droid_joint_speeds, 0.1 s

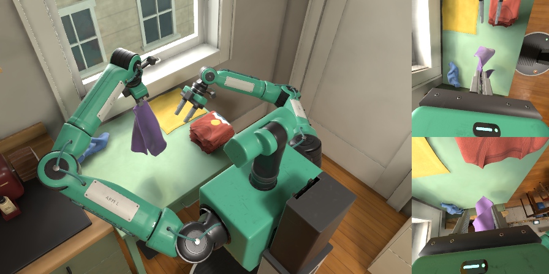R joints 72 44 -60 101 108 -73 -39, 591 -104 936, -2 72 -70, -100 -3 0, 52. L joints 117 30 -83 92 -70 96 -27, 576 86 1135, 16 -17 -97, -98 4 -17, 4. Torso joints 490. Base. Camera -249 470 1912, 51 -44 -74, -64 -77 1

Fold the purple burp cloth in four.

[-0.04, -0.10, 0.05, -0.19, 0.13, -0.06, -0.27, 0.53, -0.01, 0.03, -0.02, 0.00, 0.01, -0.01, -0.55, 1.00, -0.001, 0.000, 0.000, 0.00]
